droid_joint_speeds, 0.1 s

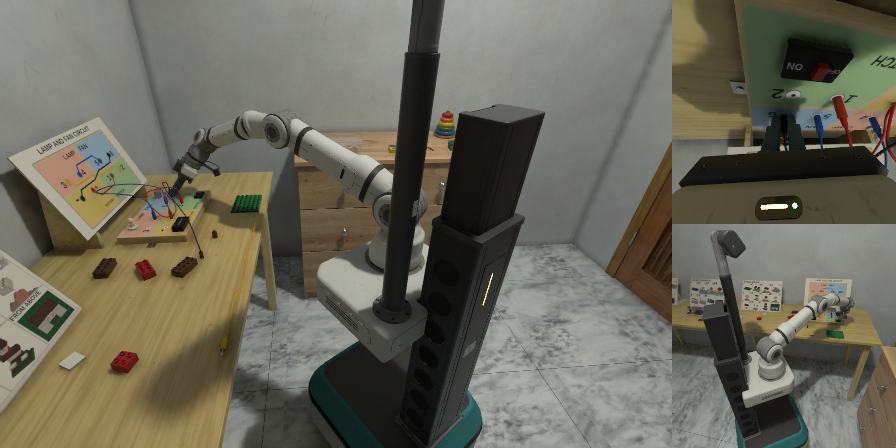R joints -19 64 47 42 51 -75, 795 383 46, 19 62 -76, -96 29 0, 10. Torso joints 358. Base. Camera -447 601 567, 68 -53 -51, -61 -79 0

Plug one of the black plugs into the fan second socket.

[0.00, 0.01, -0.02, -0.01, 0.02, 0.01, 1.00, 0.002, 0.000, 0.000, 0.00]
